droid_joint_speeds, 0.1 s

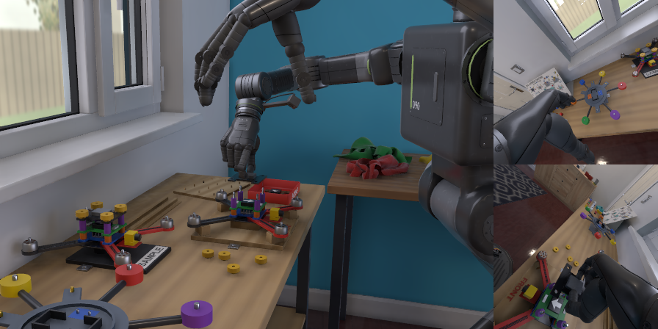R joints 78 58 -85 114 90 -51 -18, 417 -147 892, 0 0 -100, 34 94 0, 12, tips 18 28 107, 17 64 108, 6 45 63, -10 43 56, -22 41 51. L joints 96 75 -59 108 81 -90 30, 449 386 1136, 0 0 -100, -100 0 0, 96, tips 15 12 123, 21 -106 124, 4 -106 125, -13 -107 122, -28 -104 102. Torso joints 278. Camera 509 978 1194, -8 -97 -23, -100 8 2

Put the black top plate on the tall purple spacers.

[-0.16, 0.15, -0.02, -0.03, 0.04, 0.12, -0.26, 1.00, 0.000, 0.000, 0.000, 0.000, 0.000, 0.000, 0.000, 0.000, 0.000, 0.000, 0.000, 0.000, 0.000, 0.000, 0.000, 0.00, 0.00, 0.00, 0.00, 0.00, 0.00, 0.00, 0.00, 0.000, 0.000, 0.000, 0.000, 0.000, 0.000, 0.000, 0.000, 0.000, 0.000, 0.000, 0.000, 0.000, 0.000, 0.000, 0.000]
